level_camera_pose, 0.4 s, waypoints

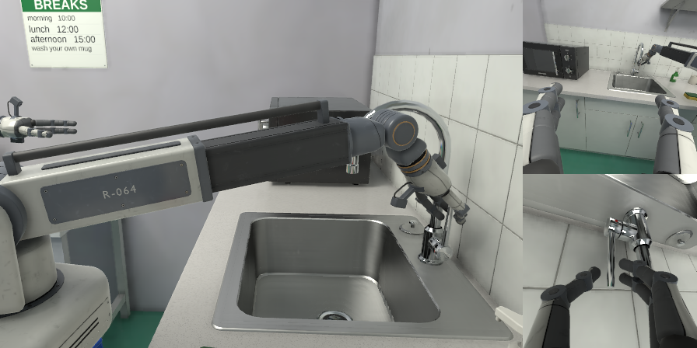R 384 306 769, 62 75 24, -36 0 93, 26, tips 0 -22 145, 12 21 147, -12 21 147. L -555 202 1114, 100 7 2, 2 -5 -100, 126, tips 0 75 145, 12 -74 147, -12 -74 147. Camera 617, 0 28 96, 100 -1 0
R596576442562575524464500593026t500500500i500500500m500500500 L361551528600507502502495400126t500500500i500500500m500500500

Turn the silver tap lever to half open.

R596576442562575524464500593010t500508500i500492500m500492500
